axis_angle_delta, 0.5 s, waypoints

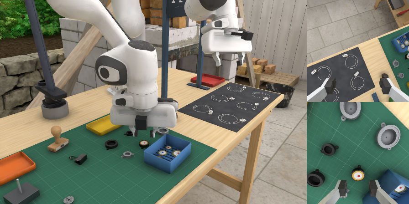R 413 106 43, -5 6 -100, 77 64 0, 40. L 488 449 222, 39 -22 -89, -32 -94 10, 80. Camera 933 -353 453, -66 63 -40, 69 72 0

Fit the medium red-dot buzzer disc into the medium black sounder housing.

right position: 0.0 0.0 1.6; rotation: 0.54 -0.82 -0.20 1.3; gripper: 6.0
left position: 0.0 0.0 0.0
